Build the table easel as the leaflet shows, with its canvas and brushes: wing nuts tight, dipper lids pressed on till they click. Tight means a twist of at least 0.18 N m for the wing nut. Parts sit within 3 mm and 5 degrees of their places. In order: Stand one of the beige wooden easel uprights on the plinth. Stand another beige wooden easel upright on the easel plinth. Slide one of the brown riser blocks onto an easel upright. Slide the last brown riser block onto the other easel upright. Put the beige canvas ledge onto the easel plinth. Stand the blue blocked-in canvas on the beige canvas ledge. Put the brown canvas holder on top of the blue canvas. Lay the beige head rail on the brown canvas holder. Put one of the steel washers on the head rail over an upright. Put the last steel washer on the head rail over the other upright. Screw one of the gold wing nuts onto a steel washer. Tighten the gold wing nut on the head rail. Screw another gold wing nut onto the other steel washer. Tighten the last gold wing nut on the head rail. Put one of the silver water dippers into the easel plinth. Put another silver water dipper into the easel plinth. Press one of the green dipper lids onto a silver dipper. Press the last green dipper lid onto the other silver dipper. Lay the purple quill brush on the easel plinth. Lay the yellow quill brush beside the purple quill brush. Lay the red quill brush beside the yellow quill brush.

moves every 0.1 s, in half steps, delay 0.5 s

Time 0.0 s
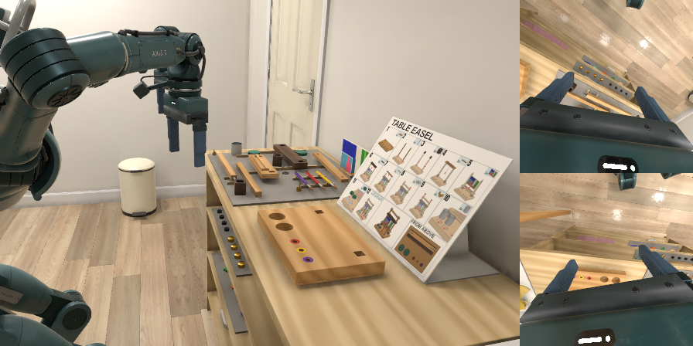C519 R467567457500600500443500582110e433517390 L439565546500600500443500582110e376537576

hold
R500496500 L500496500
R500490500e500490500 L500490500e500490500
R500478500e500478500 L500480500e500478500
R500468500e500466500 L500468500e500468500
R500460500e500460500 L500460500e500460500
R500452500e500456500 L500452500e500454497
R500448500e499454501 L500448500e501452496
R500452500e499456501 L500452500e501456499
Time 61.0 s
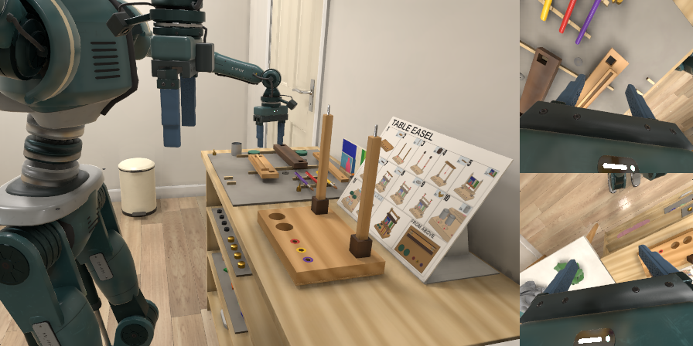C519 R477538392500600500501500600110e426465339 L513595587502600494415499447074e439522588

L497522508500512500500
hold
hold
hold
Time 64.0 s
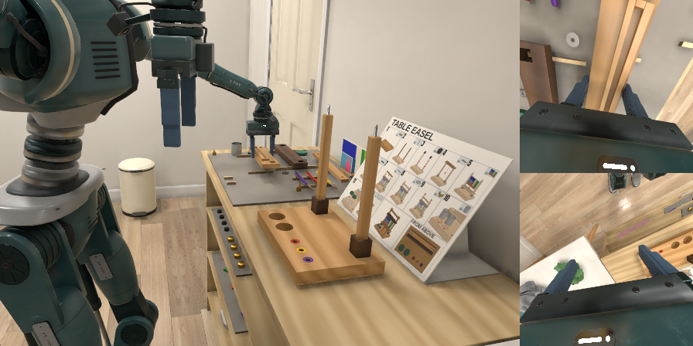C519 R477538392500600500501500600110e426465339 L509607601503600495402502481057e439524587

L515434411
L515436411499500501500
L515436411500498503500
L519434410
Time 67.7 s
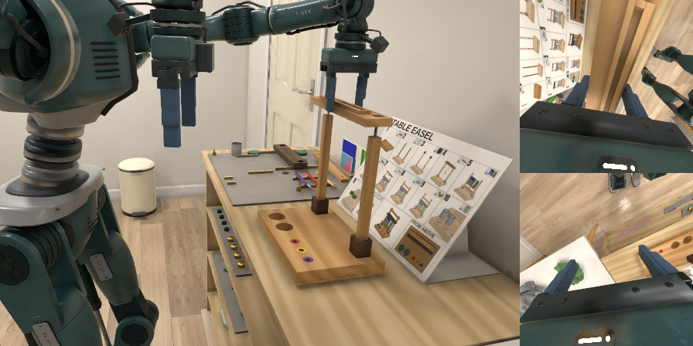C519 R477538392500600500501500600110e426465339 L550544475500600500403500474057e491501520

L500510500
L500510500
L500510500
L500510500
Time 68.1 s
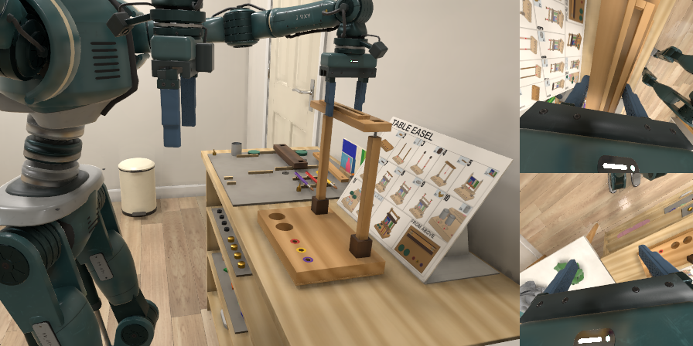C519 R477538392500600500501500600110e426465339 L550546475500600500403500474057e491502521

L500510500
L500510500
L500510500
L500510500
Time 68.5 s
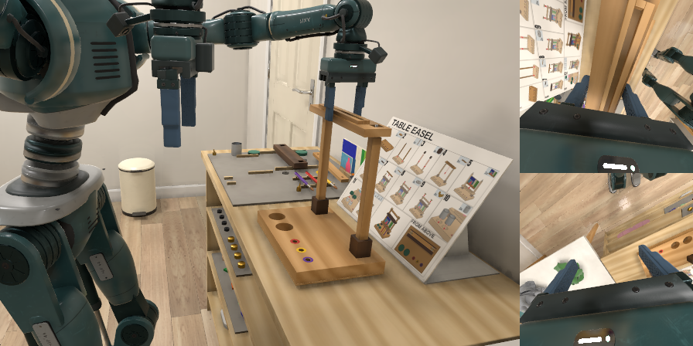C519 R477538392500600500501500600110e426465339 L550548475500600500404500474057e491503521

L500508500
hold
hold
hold
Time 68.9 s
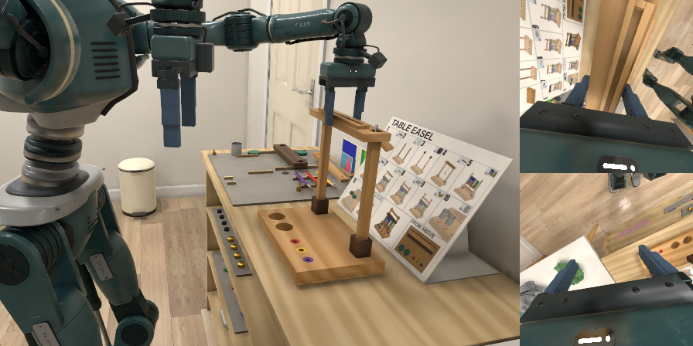C519 R477538392500600500501500600110e426465339 L550551475500600500404500474057e491504521

L500522500
L500546500
L500564500
L500568500
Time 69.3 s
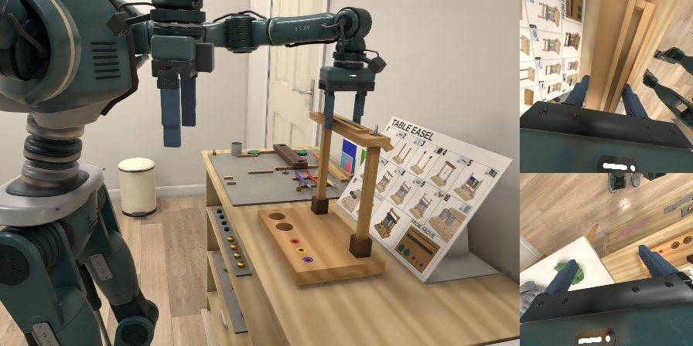C519 R477538392500600500501500600110e426465339 L550552475500600500404500474057e491505521

L500572500
L500572500499502499500
L500572497
L500572500
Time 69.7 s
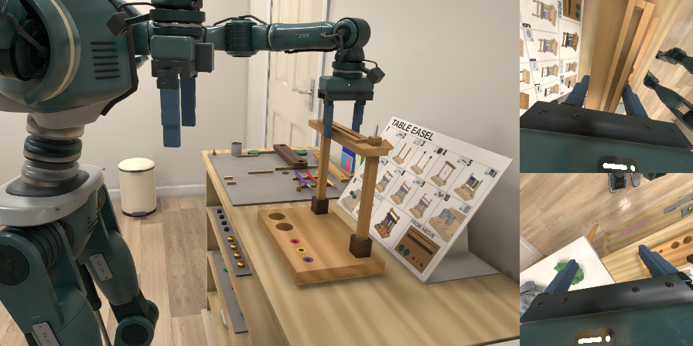C519 R477538392500600500501500600110e426465339 L550561475500600500404500473057e491509522

L500572500
L500572500
L501572499
L501570499
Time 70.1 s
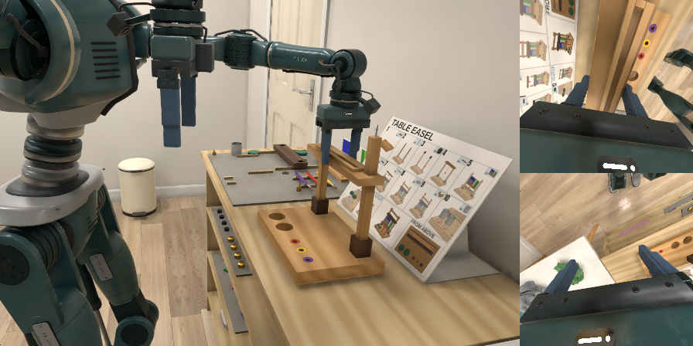C519 R477538392500600500501500600110e426465339 L550579474500600499403500474057e491517522

L500560500
L500546500
L500530500
L500520500
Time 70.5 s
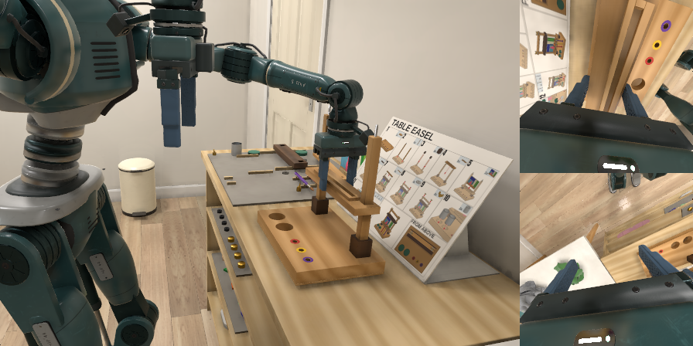C519 R477538392500600500501500600110e426465339 L550593474500600499403500474057e490525519

hold
L500502500
hold
hold
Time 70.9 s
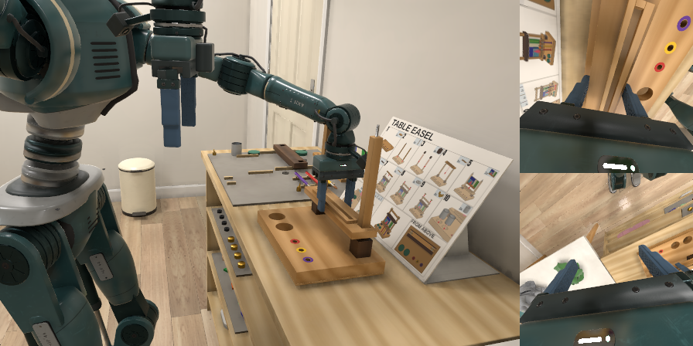C519 R477538392500600500501500600110e426465339 L550604474500600499403500474057e489530515

L500502500500500500514
L500502500500500500512
hold
hold
L500494500
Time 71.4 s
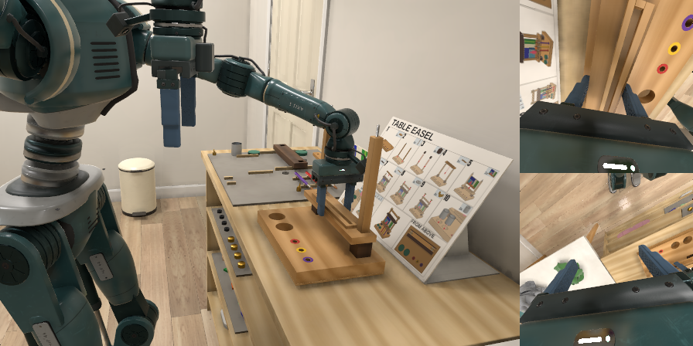C519 R477538392500600500501500600110e426465339 L550605474501600499403500474057e489531514

L500482500
L500468500
L500456500
L492448500500496500500
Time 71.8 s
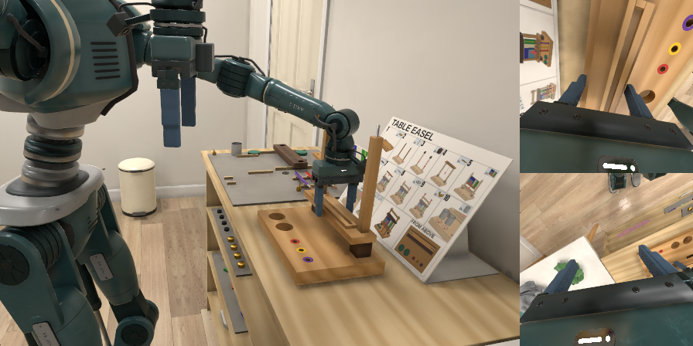C519 R477538392500600500501500600110e426465339 L550605474501600499403501474069e489531514

L477446500500488500500
L458442499500484500500
L434440500499482501500
L422442505499480501500
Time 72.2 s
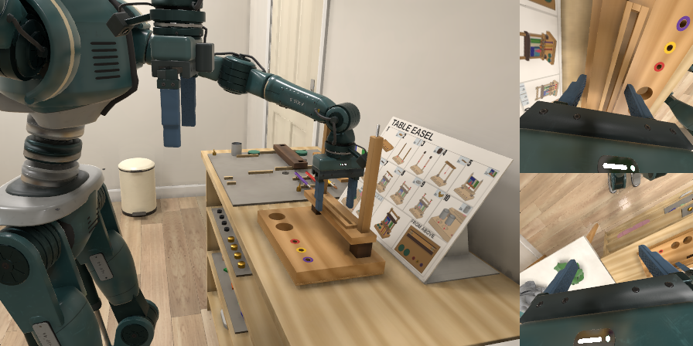C519 R477538392500600500501500600110e426465339 L550599474501600499403501474069e489528517

L425452517500482500500
L431462535500482503500
L435466560500482503500
L440470579500482503500
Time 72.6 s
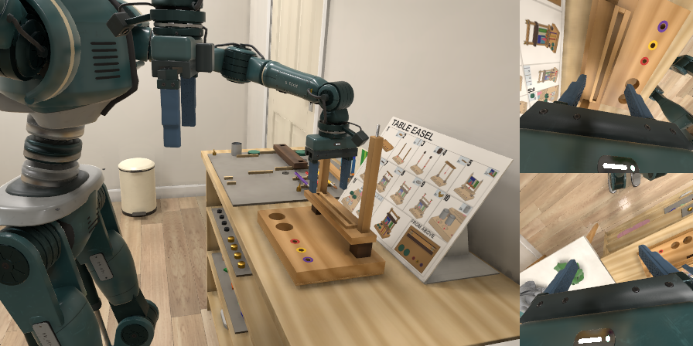C519 R477538392500600500501500600110e426465339 L541586474501600499407501464069e489522529

L446476591500482503500
L451482597500482503500
L458484598499484501500
L466488588500486500500
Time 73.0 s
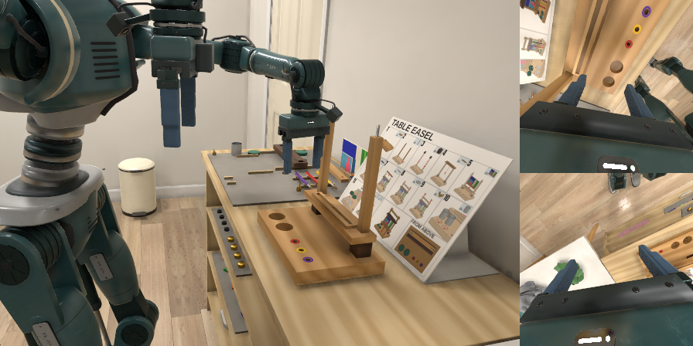C519 R477538392500600500501500600110e426465339 L525576484502600499413501450069e485518546

L475492572501488501500
L484496546
L493500521500498503500
hold
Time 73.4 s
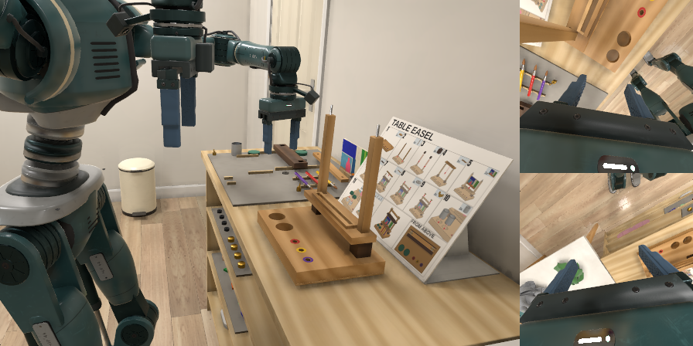C519 R477538392500600500501500600110e426465339 L516572502501600499419500441069e473516565

hold
hold
B499501499
B498504494
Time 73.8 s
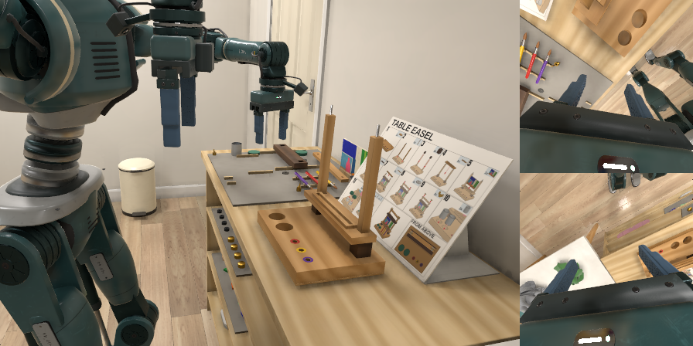C519 R477538392500600500501500600110e426465339 L512571513501600499423500437069e466515573

B496508487
B495513480
B493517473
B491521467
B489525462
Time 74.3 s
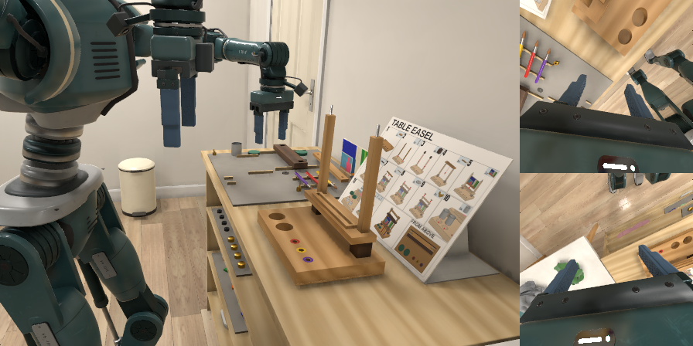C519 R476538392500600500502500600110e425465339 L512571512500600499422500437069e466515573

B488528457
B487531452
B486534448
B485536445
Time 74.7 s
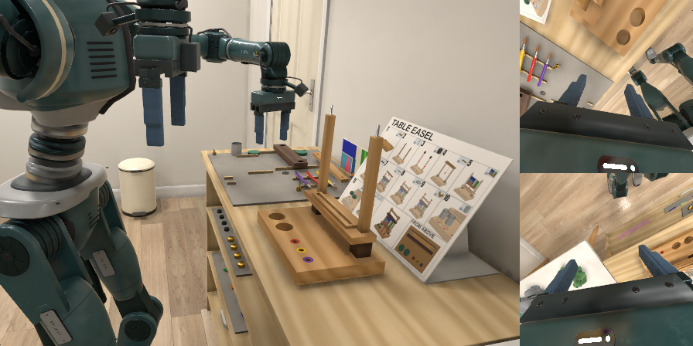C519 R470538393500600500508500600110e413465345 L513571511500600499418500442069e472515575

B484537442
B484538441
B484540439
B485539440
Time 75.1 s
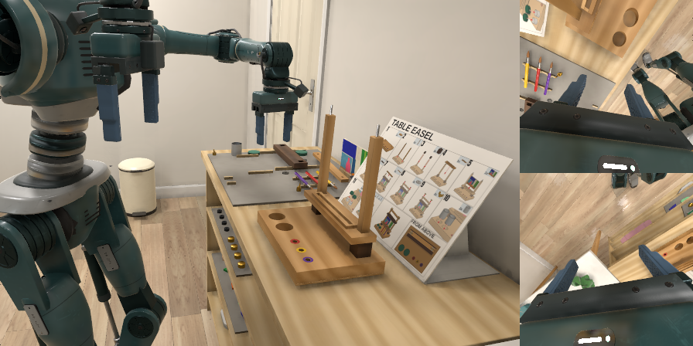C519 R455538397500600500521500598110e392465357 L514571508500600499411500453069e483515577

B485539441
B485537443
B485536444
B486534447
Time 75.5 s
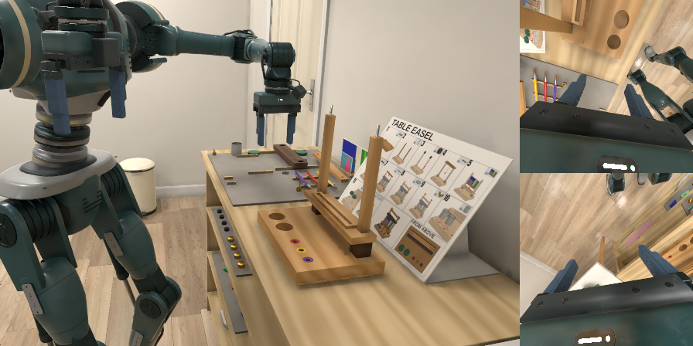C519 R437538405500600500538500593110e368465377 L515571504500600499405500470069e496515577

B486532451
B488528456
B489524461
B491521467
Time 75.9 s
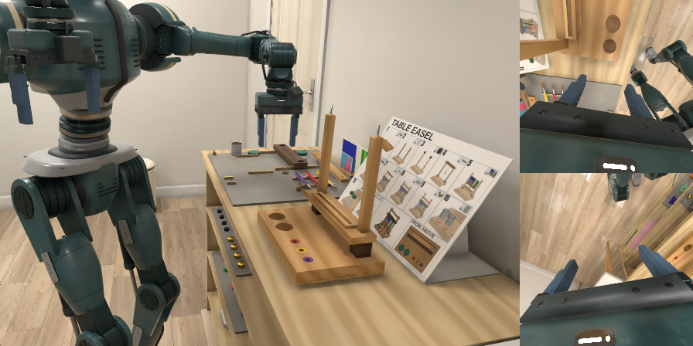C519 R422538416500600500554500584110e348465401 L515571500500600499401500487069e510515575

B492518473
B494513480
B496509486
B498504493
